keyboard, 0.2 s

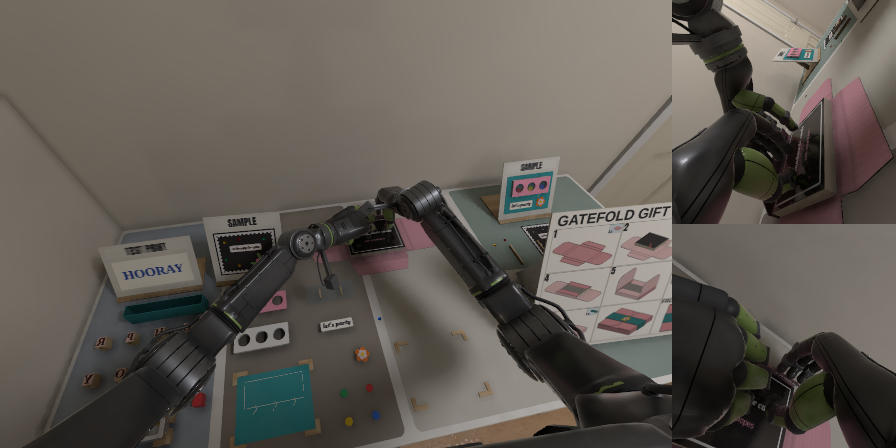R 130 580 522, -1 99 10, -17 -10 98, 39, tips 15 20 124, 21 73 126, 4 74 125, -12 74 121, -27 76 109. L 69 590 481, 29 80 53, -83 49 -28, 16, tips 13 -34 123, 21 -64 125, 4 -65 125, -12 -65 121, -27 -67 109. Base. Head -7 49. Camera 1424, 0 76 65, 100 0 0

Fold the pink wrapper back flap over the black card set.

R> d1 s2 k4 l1 x1 L> z33 thumb 0 1 0
